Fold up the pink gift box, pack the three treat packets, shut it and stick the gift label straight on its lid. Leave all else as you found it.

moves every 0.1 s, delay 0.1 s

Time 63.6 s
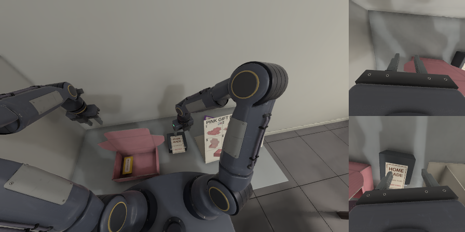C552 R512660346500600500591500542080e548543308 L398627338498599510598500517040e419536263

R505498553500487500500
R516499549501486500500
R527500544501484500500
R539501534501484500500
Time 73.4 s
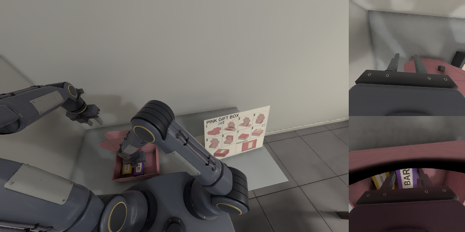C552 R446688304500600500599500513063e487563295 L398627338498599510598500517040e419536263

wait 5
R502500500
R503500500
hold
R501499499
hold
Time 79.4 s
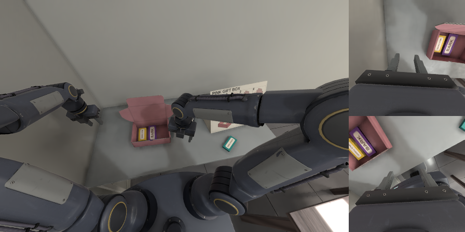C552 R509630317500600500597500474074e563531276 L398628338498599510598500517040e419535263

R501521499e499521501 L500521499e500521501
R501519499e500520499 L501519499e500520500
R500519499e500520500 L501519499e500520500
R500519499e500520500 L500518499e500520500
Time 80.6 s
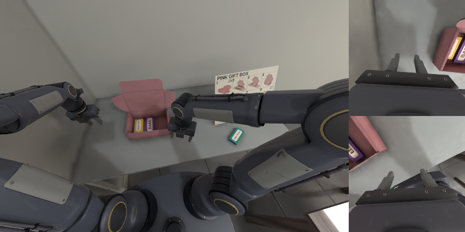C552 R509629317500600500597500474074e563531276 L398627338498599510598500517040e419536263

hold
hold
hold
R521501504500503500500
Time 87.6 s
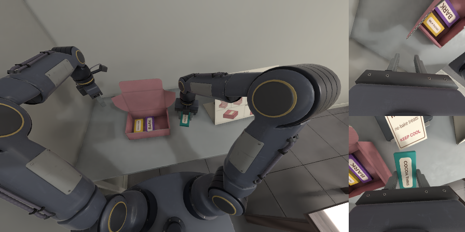C552 R513630349500600500599500486049e549533288 L409606356499600503566503425040e420540276

R449500509500488500500 L506490508499519501500
R449499509500488501500 L507490508499519501500
R450500508500488501500 L510488510499519501500
R452504508501489501500 L514487512499519501500
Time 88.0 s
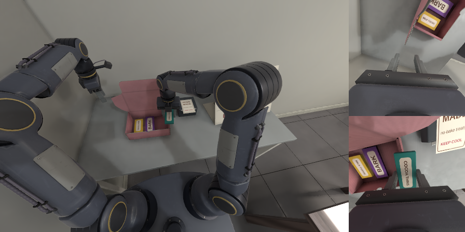C552 R491630353500600500600500505049e535537296 L412602361498600501541502409040e420542281

R468521505501493500500 L517491508498519501500
R485538502500497500500 L518496504498518501500
R497543500 L512498502499511501500
R501538500 L505499500
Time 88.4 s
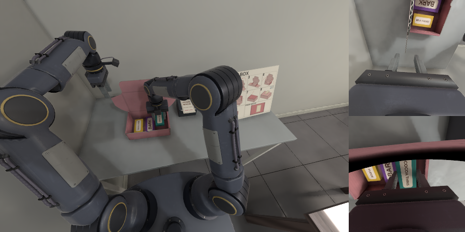C552 R478642355501600499599499514049e523543303 L418599364497600499515500401040e422544285

R501530499
R501521499501500501510 L501499499501500500500
R501510499501500501508 L501499499
R501502499500500500500
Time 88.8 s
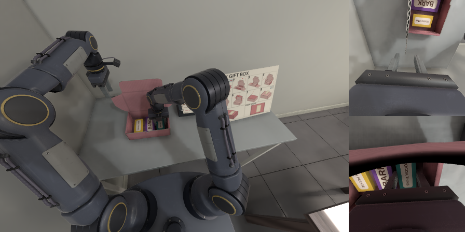C552 R479654355500600500599500514049e520547307 L419599364497600500514500401040e423544285

hold
hold
hold
hold
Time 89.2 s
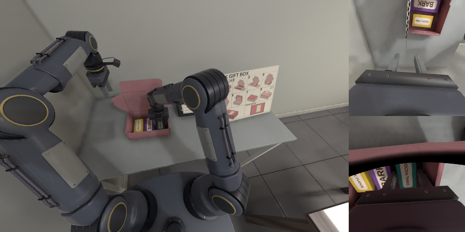C552 R478654355500600500599500514057e519548308 L419599364497600500514501401040e423544285

hold
hold
hold
R502499500
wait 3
R501477499
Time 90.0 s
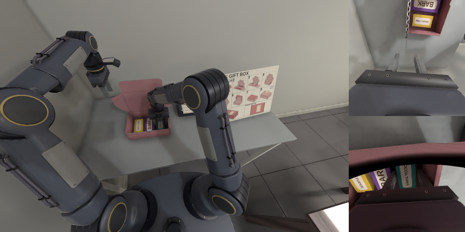C552 R479654355500600500599500514057e519547308 L419599364497600500514501401040e423544285

R501455499
R501445499
R502449499500498500483
R508462501500492500500
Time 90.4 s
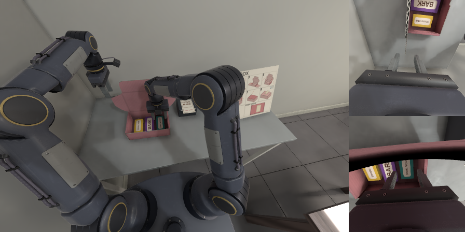C552 R479636355500600500599500514057e524543303 L419599364497600500514501401040e423544285

R514476502500485499500
R517481503499482499500
R517482503499481499500
R517483503500481500500
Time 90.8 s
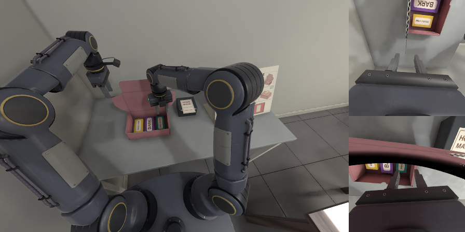C552 R485624356501600500594500535040e531540300 L419599364497600500514501401040e423544285

R518482504500481500500
R518481504500482499500
R517481504500481499500
R517482503500481499500
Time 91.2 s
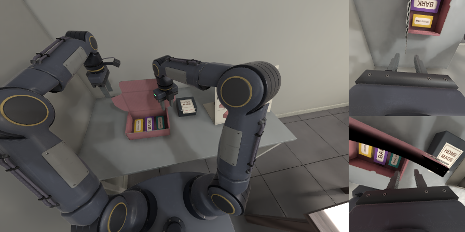C552 R492617358501600500580499561040e538538299 L419599364497600500514501401040e422544285

R517483503500482500500
R517482503500482500500
R516482503499482499500
R514484504499481499500
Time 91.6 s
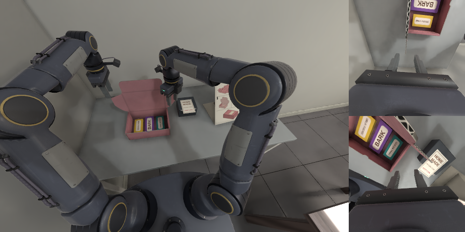C552 R499609360502600500559499581040e544537298 L419599364497600500514501401040e422544285

R512486505500481500500
R511487505500481500500
R509487506500482499500
R505488509500482499500
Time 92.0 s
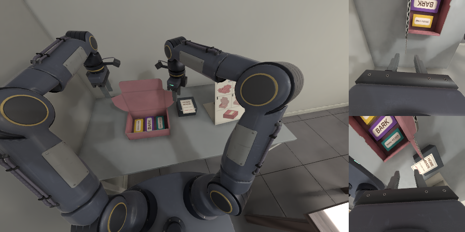C552 R504603363502600500534499594040e547537298 L419599364497600500514501401040e422544285

R503489513500481499500
R498493516500481500500
R492496518500481500500
R489498519500482499500
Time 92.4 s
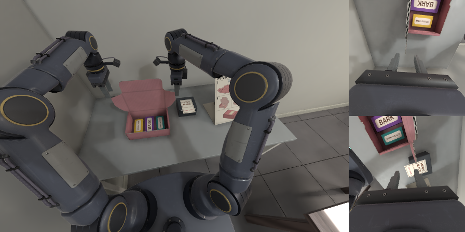C552 R504599369503600500506499600040e546539302 L419599364497600500514501401040e422544285

R489499517500484500500
R493500510500490500500
R498500503500496500500
hold
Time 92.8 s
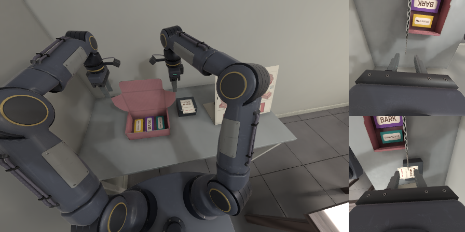C552 R500599375504600500486500599040e542543309 L419599364497600500514501401040e422544285

hold
R500499499
hold
R500501499500500500474 L500501499500500500474
R501511501 L501511501499500500500
R502522502 L502521503
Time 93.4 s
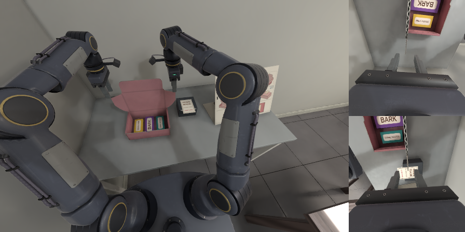C552 R500600375503600500486500599040e541544309 L419600364497600500514500401040e422544285

R501524502e497502503 L501523502499500500500
R501519500500500500500 L500519499
R500510499 L500511498
hold
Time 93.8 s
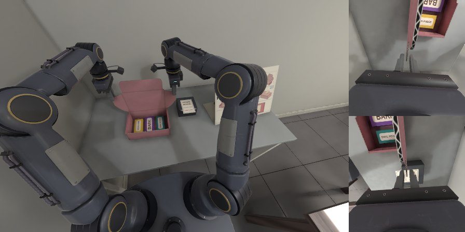C552 R500609376504600500486501599014e541544310 L419609365497600498514499401014e422545287

hold
R501499499500500500486 L501499499500500500486
hold
hold
hold
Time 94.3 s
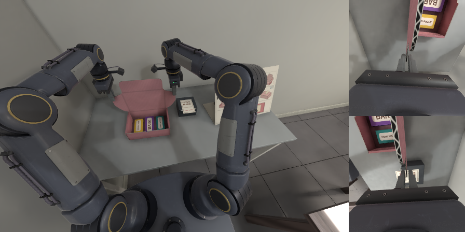C552 R500609376504600500486501599003e541544310 L419609365497600498514499401003e422545287

R500500498500502500500 L501499499500499500500
R502500497500508500500 L503499498500492500500
R503500496500514500500 L505499497500485500500
R504500496500518500500 L507499496500482500500
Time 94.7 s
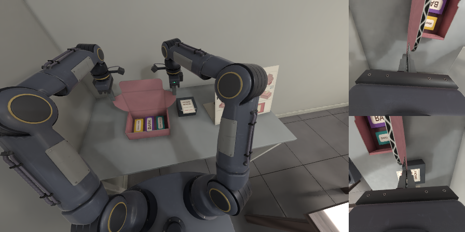C552 R501609376504600499494501600002e541544310 L420609365497600498522499402002e422545287

R503500496500519500500 L508499496500482500500
R503500496500519500500 L508499496500481500500
R502500496501519500500 L509499496500481500500
R501500496501519500500 L509499496500481500500
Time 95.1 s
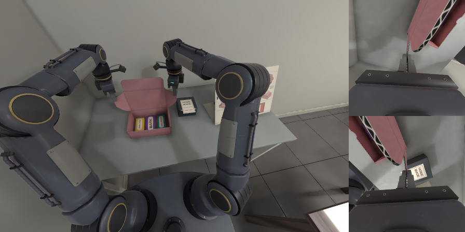C552 R502609374504600498522501598002e541543309 L422609363497600497548499412002e424544287

R500500496500519500500 L509499497500482500500
R500500496500519500500 L510499498500482500500
R500500496500519500500 L511499498500481500500
R499500496500519500500 L511499498500481500500
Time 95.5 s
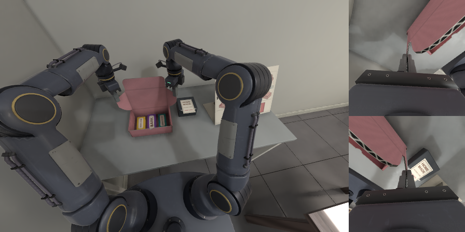C552 R502609373504600498548500588002e540542307 L426609362497600497570499429002e426543286

R498500496501518500500 L511500498501482500500
R498501496502518501500 L512500497502482500500
R498501495503518501500 L512501497503482500500
R498502495504518501500 L512501496504483500500
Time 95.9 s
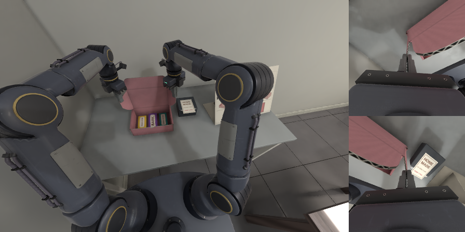C552 R501610371503600498570499571002e539541305 L430610362498600498587501451002e429542285

R498503494506518502500 L513502495506483499500
R497503494506517502500 L513503495506483499500
R497503494506517502500 L513503496506483499500
R497504495506518503500 L513503498507483499500
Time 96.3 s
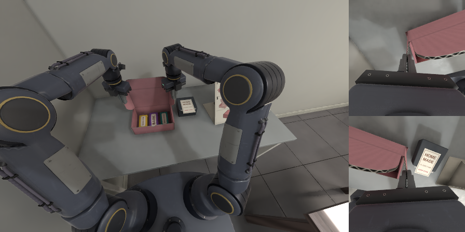C552 R500611369501600506587496550002e540538301 L435611360498600506597504476002e430539281

R497504495506517504500 L513503498507483498500
R496504496506517504500 L513504498507483497500
R496504497506517504500 L513503498506484497500
R496504498506517504500 L513504499506484497500
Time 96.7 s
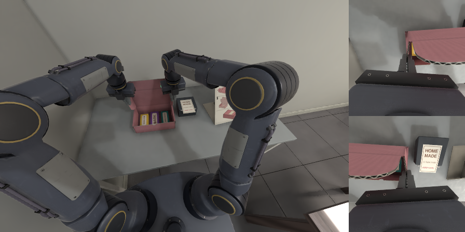C552 R498612367498599515597498525002e541536295 L441612360497599515600502502002e432536276

R497504498506516505500 L513504500507485497513
R499506495508510504500 L509506496509491498500
R500508492510503503500 L504508493511497500500
R501508490511500502500 L501508491511500501500
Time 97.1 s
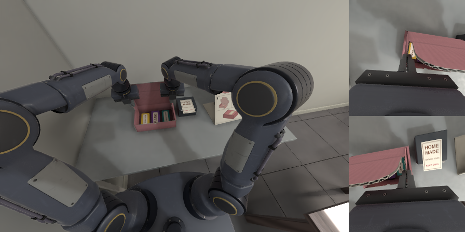C552 R497615366496596527600502507002e542534290 L445615359496596527598498520002e433535271

R502508491511500501500 L501508491511500501500
R501509492511500501500 L501509491511500502500
R501510492511500501500 L502509491511500502500
R501510492511500501500 L501509492511500501500
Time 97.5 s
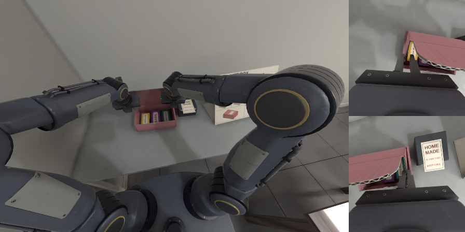C552 R498619363494590544600503507002e546532284 L445619355494590543598497520015e431533263

R501510492510500501500 L501509493511500501500
R501510492510500501500 L501510493511500502500
R501511493510500502500e484497485 L501510494512500502500e511497493
R501512494510500502500 L501510495512500501500
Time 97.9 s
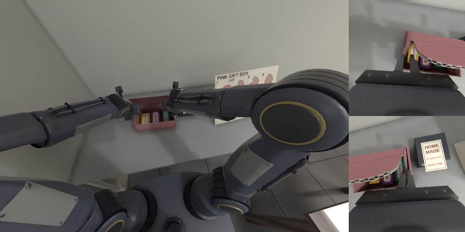C552 R498623360492581559600504508002e544531278 L445624353492581558598496519015e431532257

R501511494509500501500 L501509494510500501500
R501507495505500500500 L501506495506500501500
R500503498501500500500
hold
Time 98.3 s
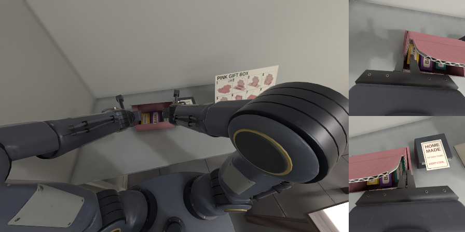C552 R498627358491573568600505509002e533531270 L446627351491574567598495519015e438530256

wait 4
L500499500
hold
hold
hold
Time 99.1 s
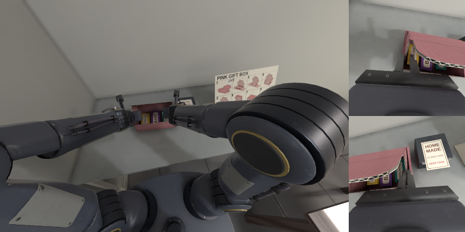C552 R498627358491573568600505509002e532531269 L446627351491574567598495519015e438530256

L500486484501500500500
L498473472502501500500
R501500499 L485474480500505500500
L472482496496508501500
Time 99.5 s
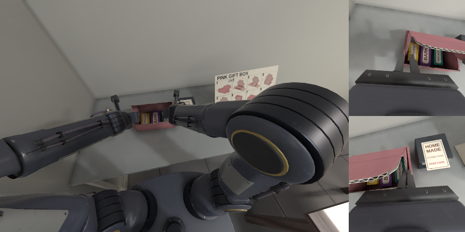C552 R498627359491573568599505509002e532531270 L445620344492573568598495517015e428531247

L471484506494509502500
L481483512495509502500
L490482516496508502500
L492482518495508501500
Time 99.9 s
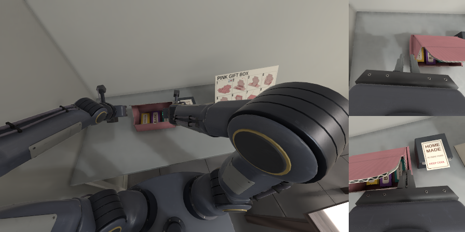C552 R498627358491573567599504509002e533531270 L434613348499577563600498504015e419534241

L497486523495510501485
L504496533494513502500
L509504542492515502500
L512508543491516502500
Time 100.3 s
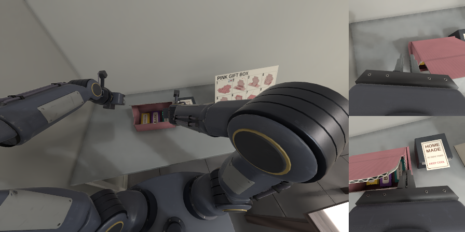C552 R498627358491573567600504509002e533531270 L434609360507583555599499488015e427532252

L515511540491517502500
L521517534492517502500
L527523528492516502500
L530526524492515502500
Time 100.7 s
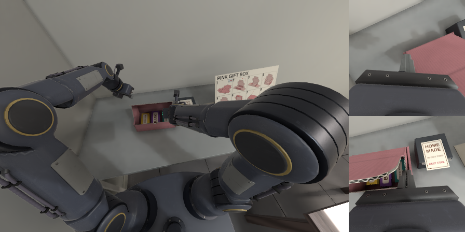C552 R498627358491573567600504509002e533530269 L441616377517590540593499464000e435536277

L532529523492516502500e516525546
L531529522492516501500e517529544
L532529522492516501500e516533544
L531530519492515502500
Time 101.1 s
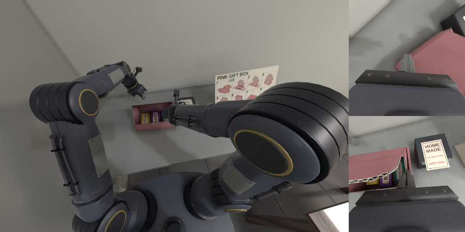C552 R498627358491573567600504509002e533530269 L455628387522595523582494443000e442547297

L532533514492515502500
L533537508492515502500
L527531499493512501500
L514516490497506501500
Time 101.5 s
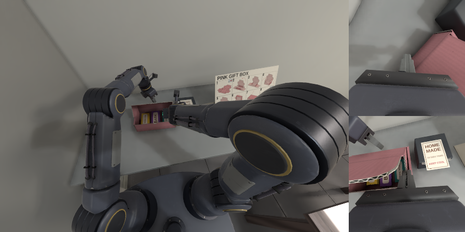C552 R498627358491573567600504509002e533530269 L469644392522597505567488427000e449564313

R500500499500500500513 L505504487
L501499492
hold
hold
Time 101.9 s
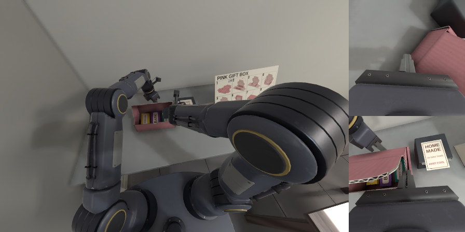C552 R498627358491573567599504509002e533531269 L471646389522598503565488425000e450564313

R500500499
hold
R502492492
R506478478502500501500
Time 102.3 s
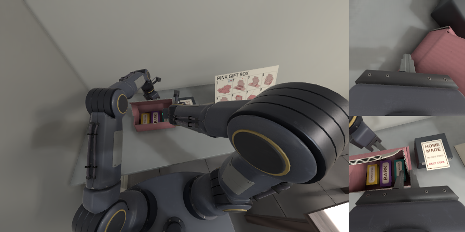C552 R498627358491573567600504509015e533531269 L471646389522598503565487425000e450564313

R502469468501499501485
R488468466497497500500
R477465471493496500500
R473462479489497501500
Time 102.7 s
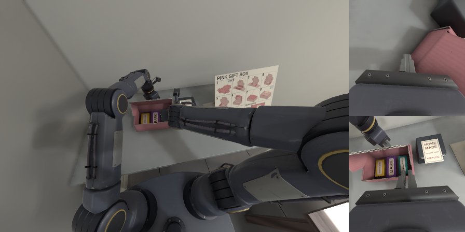C552 R496614345488575566599506512000e552529264 L471646389522598503565487425000e450564313

R472460488486497503500
R471461498485497504500
R470465509486498503500
R470471520486498503500
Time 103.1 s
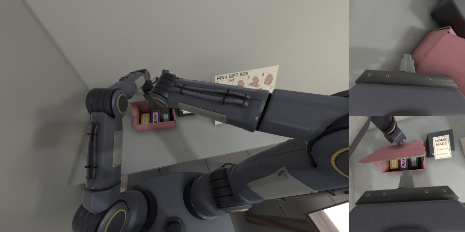C552 R484597342482586548598513514000e556530266 L471646389522598503565487425000e450564313

R476481520489498503500
R487490512
R496496503499500501500
hold
